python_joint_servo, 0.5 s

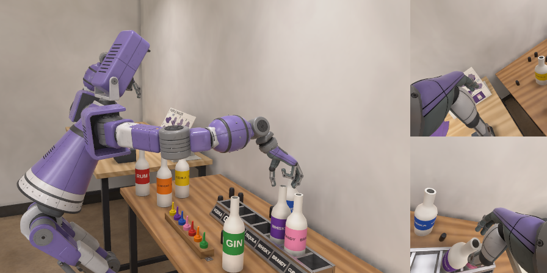R joints 125 72 -90 76 -112 65 -141, 586 -525 265, 0 0 -100, 86 -50 0, 52, tips 15 13 124, 24 80 126, 6 81 126, -10 40 65. L joints 10 81 82 107 93 -115 10, 313 475 467, 0 0 -100, -100 0 0, 96, tips 15 12 123, 23 -106 124, 6 -106 125, -10 -40 66. Torso joints 383. Base. Camera -217 -1514 703, 44 87 -22, 90 -44 2
right.servo_j([2.177, 1.251, -1.575, 1.335, -1.956, 1.128, -2.458])
right.gripper.move(0.052)
right.move_thumb(0.015, 0.013, 0.124)
right.move_index(0.024, 0.080, 0.126)
right.move_middle(0.006, 0.081, 0.126)
right.move_ring(-0.010, 0.040, 0.065)
left.servo_j([0.172, 1.420, 1.428, 1.875, 1.621, -2.001, 0.171])
left.gripper.move(0.096)
left.move_thumb(0.015, 0.012, 0.123)
left.move_index(0.023, -0.106, 0.124)
left.move_middle(0.006, -0.106, 0.125)
left.move_ring(-0.010, -0.040, 0.066)
torso.move(0.383)
base.move(0.000, 0.000, 0.000)

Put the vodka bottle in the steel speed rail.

right.servo_j([2.254, 1.159, -1.622, 1.348, -1.845, 1.109, -2.608])
right.gripper.move(0.053)
right.move_index(0.024, 0.081, 0.126)
right.move_ring(-0.010, 0.040, 0.066)
left.servo_j([0.173, 1.422, 1.429, 1.873, 1.622, -2.001, 0.171])
